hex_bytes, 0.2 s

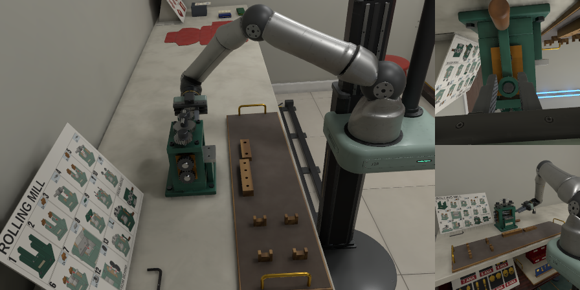R -128 604 1006, 1 31 -95, 100 0 1, 27. Base. Camera 718, -4 56 83, 100 7 0

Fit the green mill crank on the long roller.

69D8046D0800800800C21800800800
